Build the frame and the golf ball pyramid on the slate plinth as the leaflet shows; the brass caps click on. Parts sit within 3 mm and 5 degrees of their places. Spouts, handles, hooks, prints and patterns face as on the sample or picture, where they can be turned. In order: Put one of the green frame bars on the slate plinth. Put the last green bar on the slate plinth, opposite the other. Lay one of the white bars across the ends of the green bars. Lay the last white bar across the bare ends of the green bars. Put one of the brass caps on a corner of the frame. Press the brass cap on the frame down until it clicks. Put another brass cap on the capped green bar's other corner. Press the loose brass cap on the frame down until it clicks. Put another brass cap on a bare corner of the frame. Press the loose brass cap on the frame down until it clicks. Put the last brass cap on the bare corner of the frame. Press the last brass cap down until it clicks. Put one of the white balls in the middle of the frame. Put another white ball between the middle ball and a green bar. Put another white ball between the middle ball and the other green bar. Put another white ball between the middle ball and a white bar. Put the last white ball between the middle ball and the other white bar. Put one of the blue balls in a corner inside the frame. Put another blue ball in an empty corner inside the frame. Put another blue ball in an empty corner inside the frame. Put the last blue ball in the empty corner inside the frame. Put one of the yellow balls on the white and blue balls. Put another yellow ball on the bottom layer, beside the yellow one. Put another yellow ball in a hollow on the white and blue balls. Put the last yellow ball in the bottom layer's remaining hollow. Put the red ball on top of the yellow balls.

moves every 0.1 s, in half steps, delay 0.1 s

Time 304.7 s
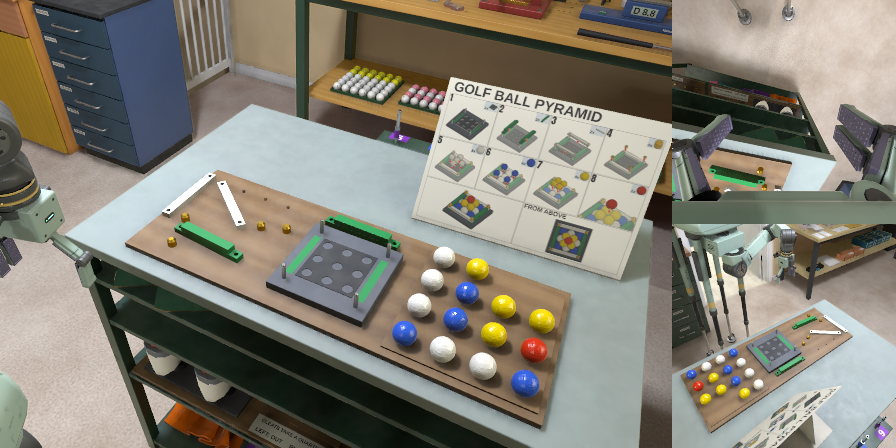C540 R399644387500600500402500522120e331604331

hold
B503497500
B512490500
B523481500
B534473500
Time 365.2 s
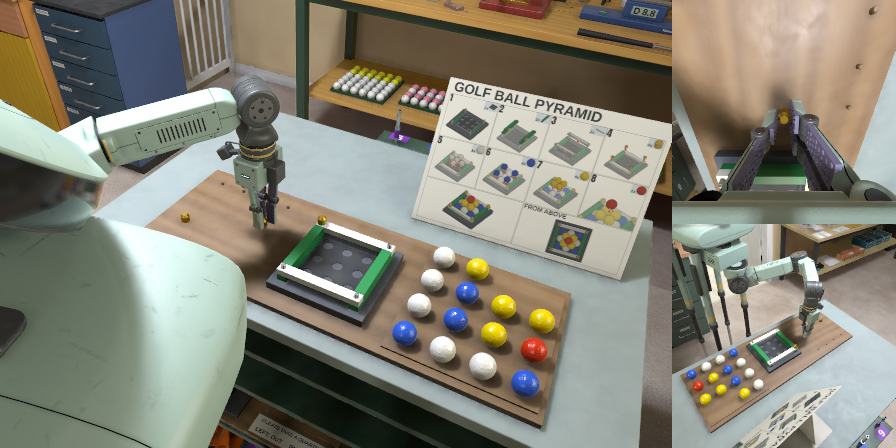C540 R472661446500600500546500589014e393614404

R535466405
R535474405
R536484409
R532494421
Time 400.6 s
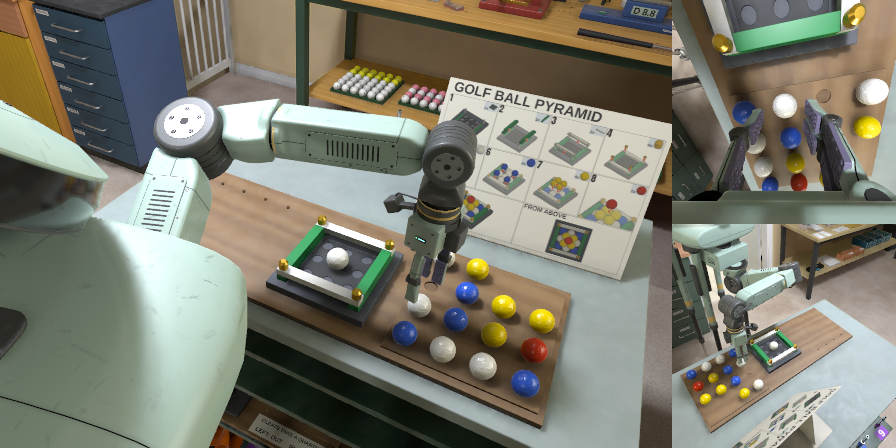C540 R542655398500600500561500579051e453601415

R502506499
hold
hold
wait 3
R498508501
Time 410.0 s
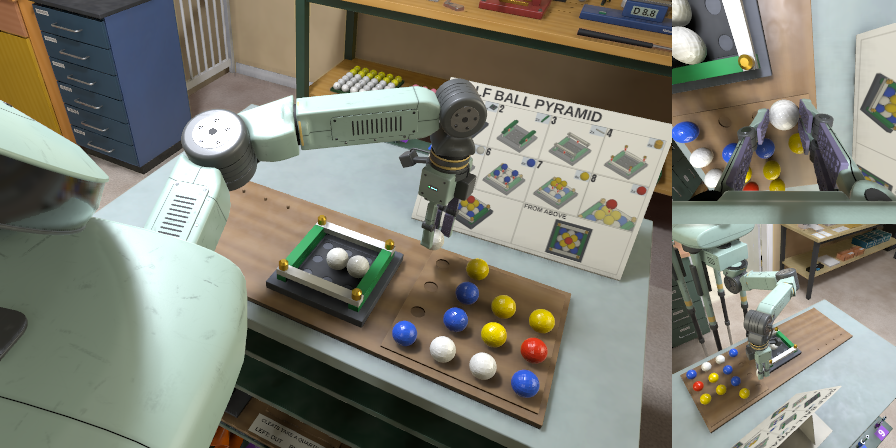C540 R548651428501600502560498580038e462605415

R403472495503494498500e397482501
R398482495505496497500e392490497
R400488494503496498500e395494490
R397494494503494498500e394496484
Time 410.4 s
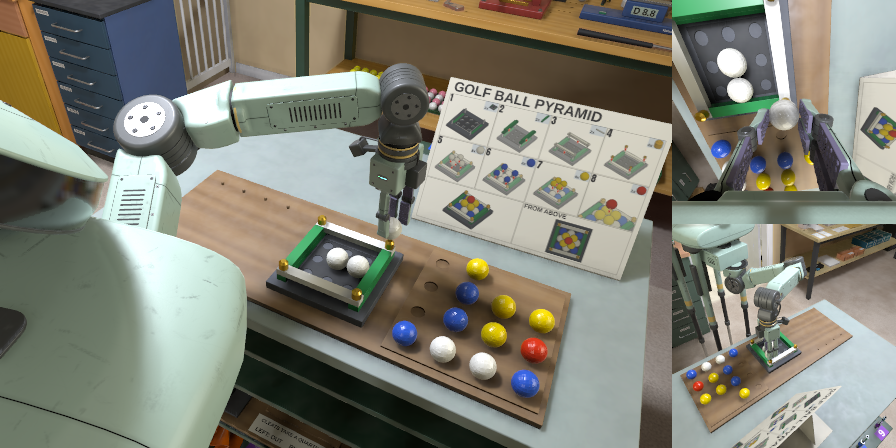C540 R528646427504600506557493582038e439601415

R397498494504494499500e395500479
R398510495506496498500
R406522495503496498500
R433538497
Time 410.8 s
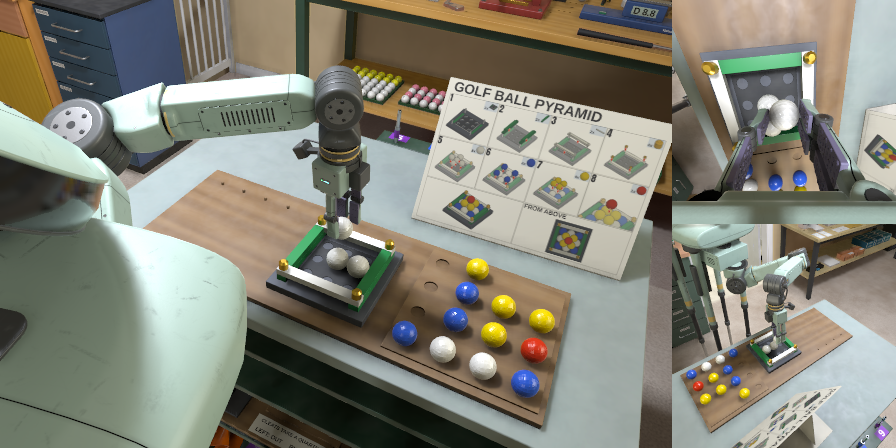C540 R506646426506599510554488583038e416601411

R457552497
R483550499
R494540499
R500526500
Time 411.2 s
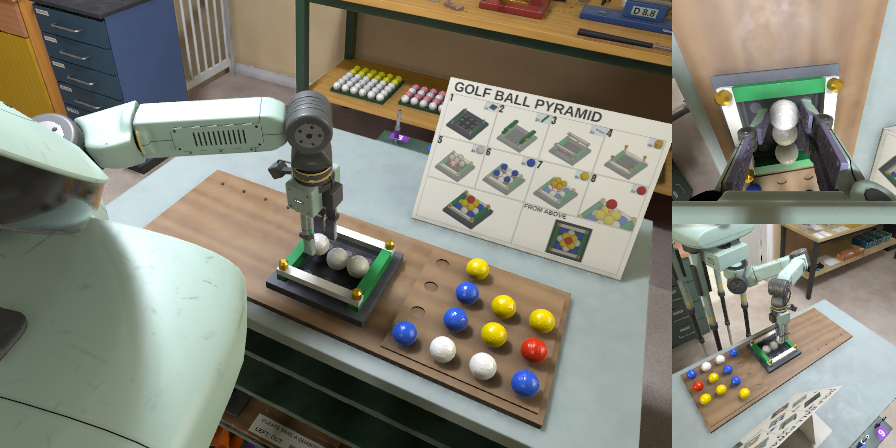C540 R498656425506599510553488584038e405606408

R500518500
hold
hold
hold
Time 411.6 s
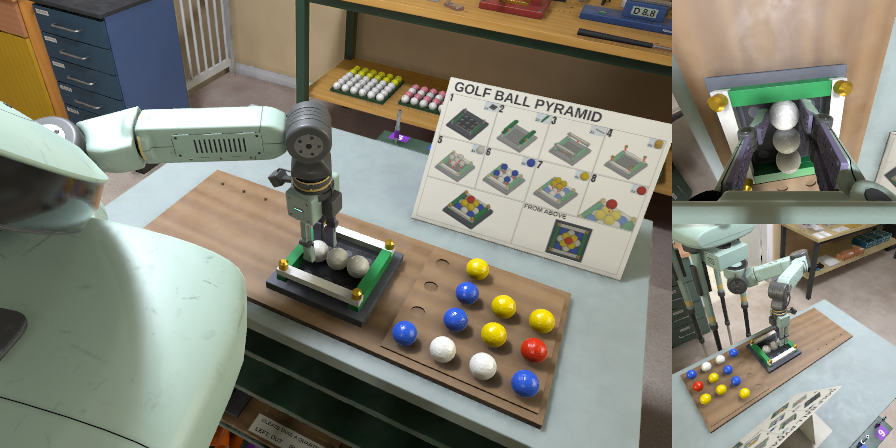C540 R498659425506599510553488584038e405607409

R500500500502500499510
R500500500502500499506
R500500500500500500500
hold
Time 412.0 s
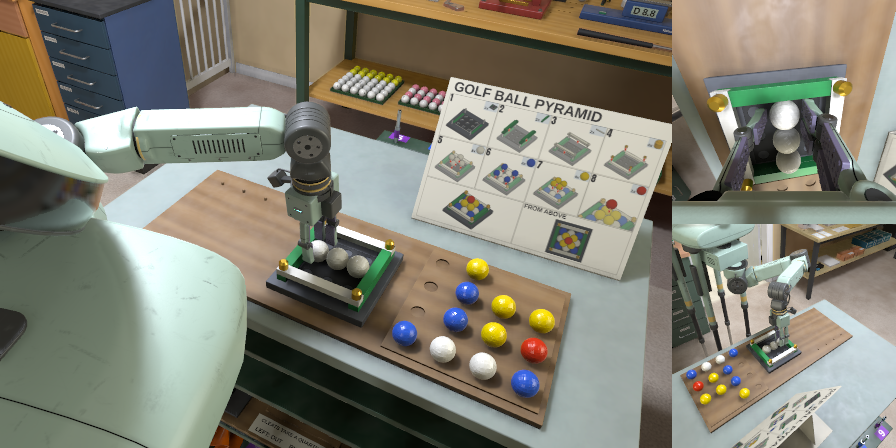C540 R498659425507599511553487584044e404607409

R500494500
R500484500
R505472497e507492500
R512464489e513486501
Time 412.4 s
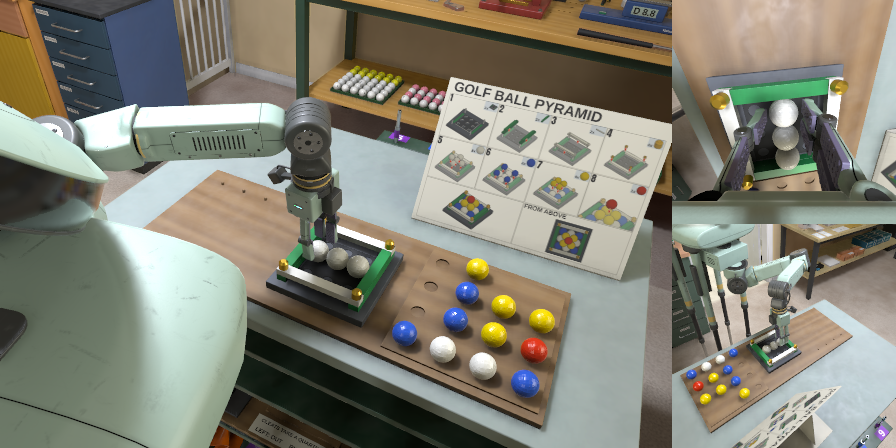C540 R498657425507599510553488584044e405607408

R523464477500502500507e524482503
R536472464499508503500
R551482450498516504500
R562488442497526502500
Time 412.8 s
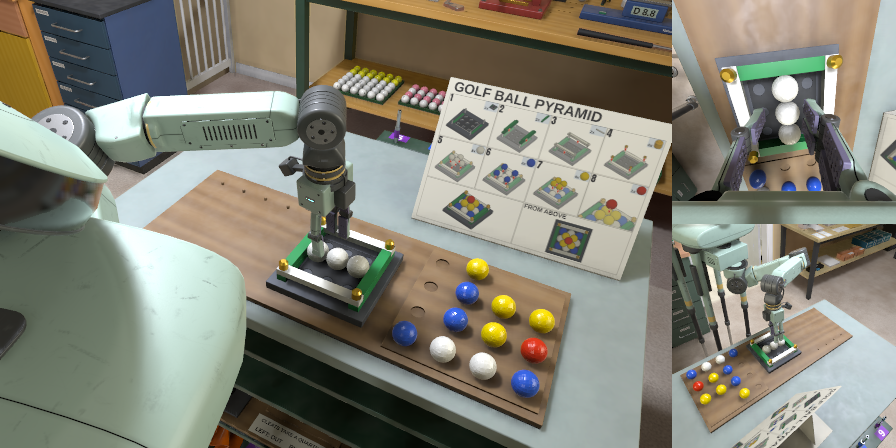C540 R504650419506599510557489581051e410603409

R568492433495532503500
R571496429495532503500
R574500427495530503500e586496517
R573502430495528503500e590504517
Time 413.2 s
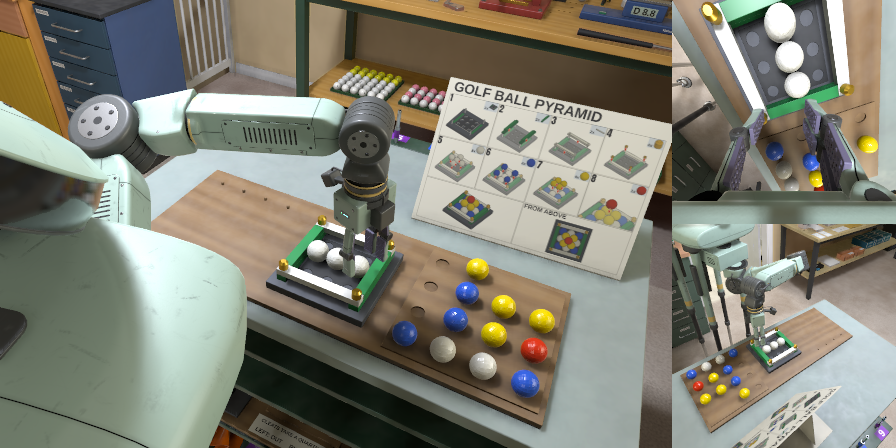C540 R519649405505600505574493567051e425600413

R575504429496530505500e603526521
R574506427496532505500e605528514
R570508432496534505500e598518502
R561508440498534504500e586510496
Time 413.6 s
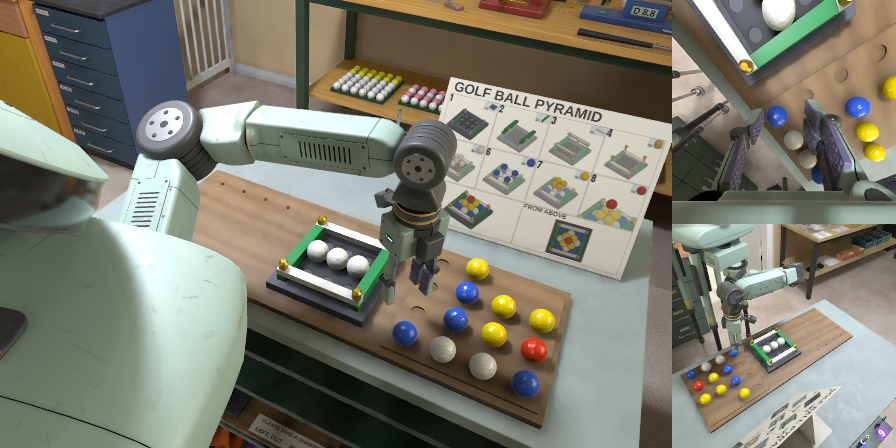C540 R535650389502600502588498548051e447603416

R554512445497526502500
R552520448498512501500
R541524461
R523522477
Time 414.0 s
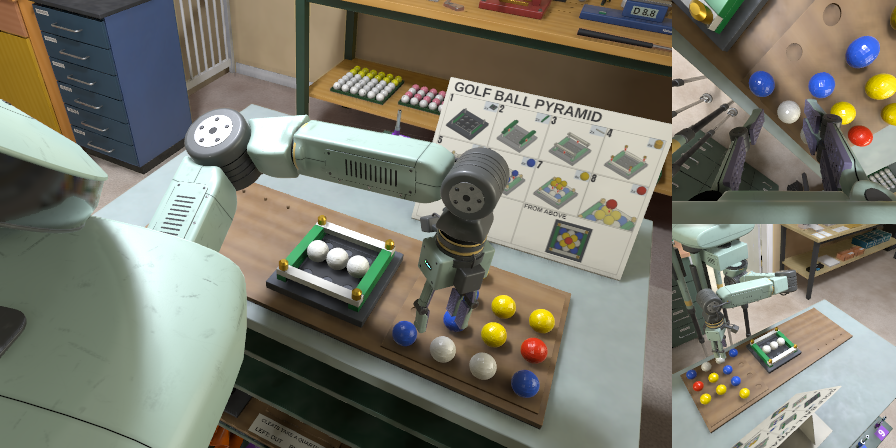C540 R547653378499600500594501535051e464605414

R509514492499500498500
R502508499
hold
R500500500
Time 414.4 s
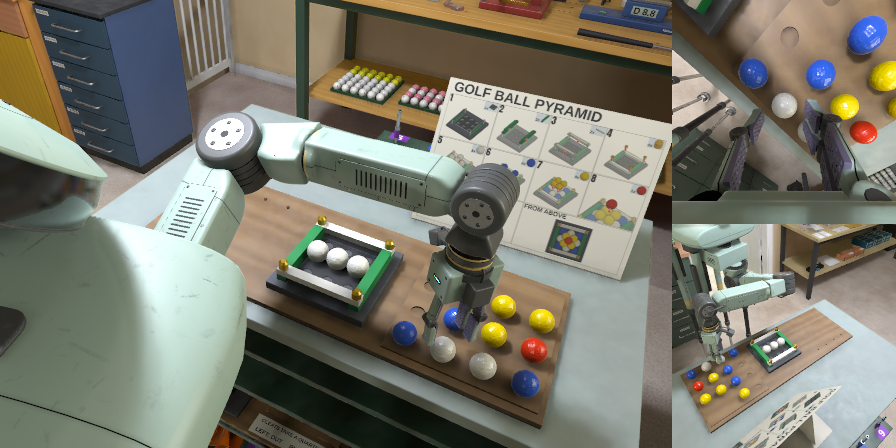C540 R549656376500600500594500534051e468606414

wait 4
R500508500
R500516500
R500526500
R500532500
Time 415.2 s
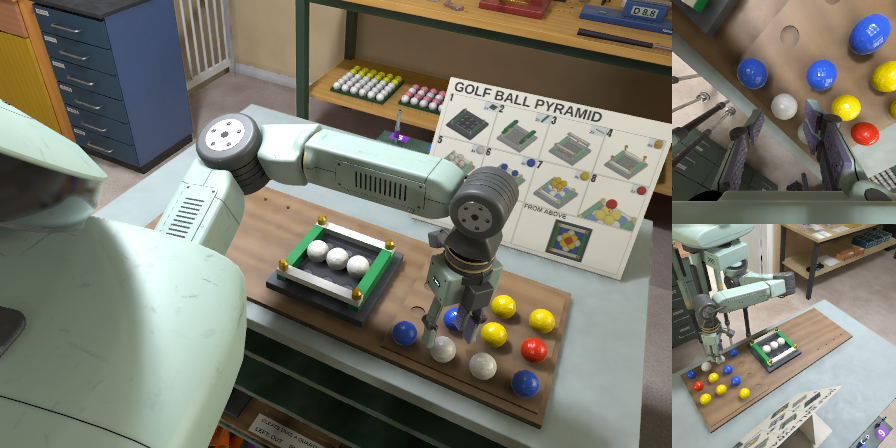C540 R549658376500600500594500535051e468606414

R500530500
R501522502
hold
R500502500
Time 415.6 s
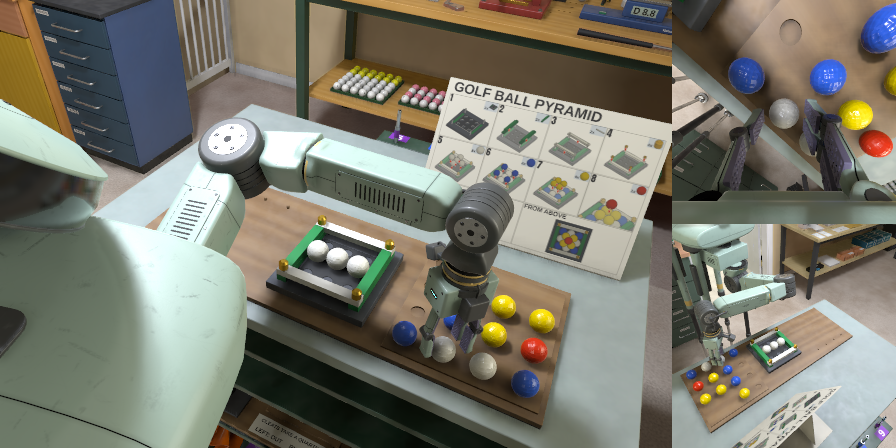C540 R549663376500600500594500535051e468609415

R499500498500500500460
R500500500500500500460
R500500500500500500460
R500500500500500500460
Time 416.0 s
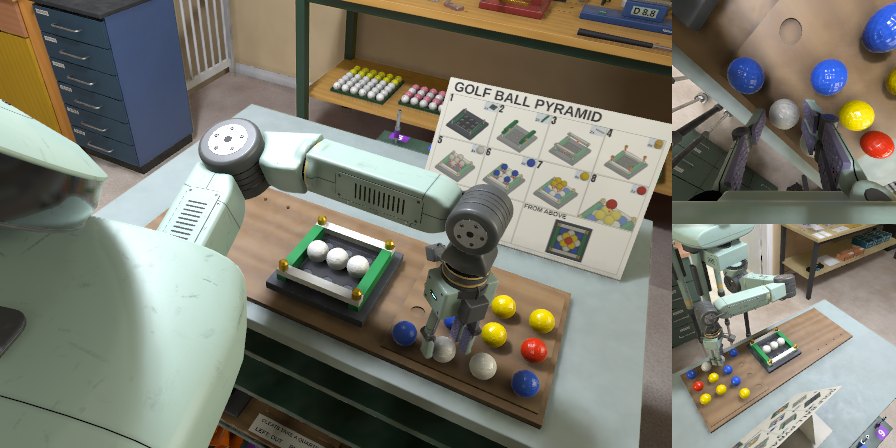C540 R549664376500600500594500535044e468609415

R500500500500500500490
R500500500500500500490
R500500500500500500490
hold
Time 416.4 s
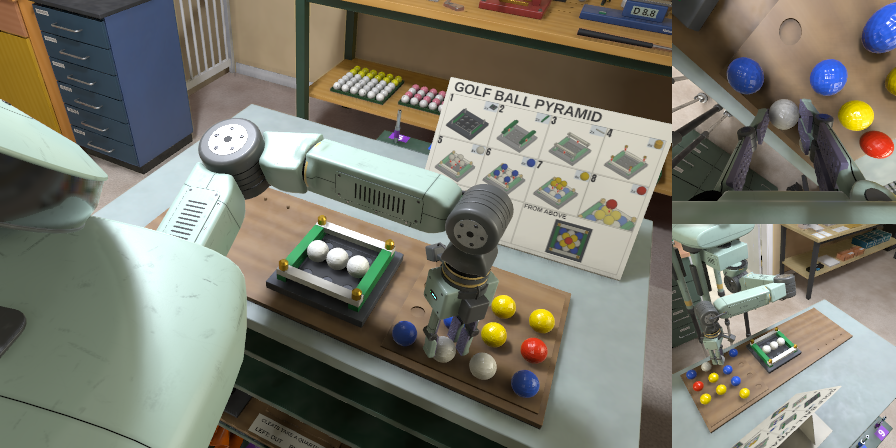C540 R549664376500600500594500535038e468609415

R500498500
R498488501
R496476505
R486458519
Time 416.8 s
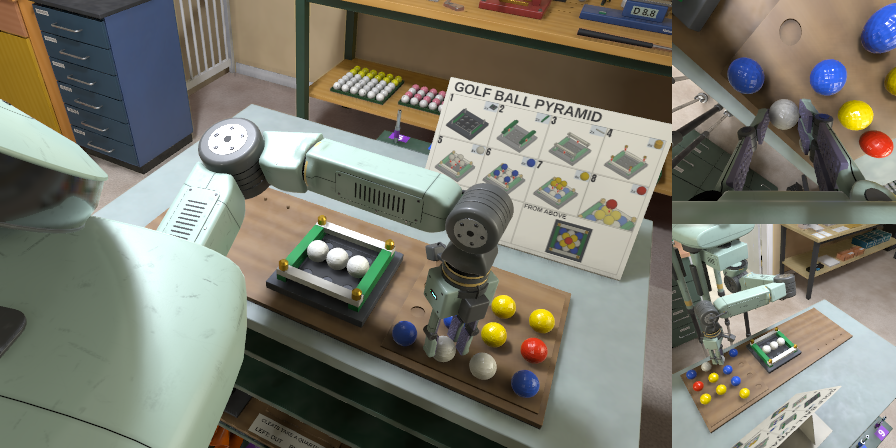C540 R549663376500600500594500535037e468608415

R473448539e463490505
R459450561501504497500
R449460575501506494500
R443470584503506493500
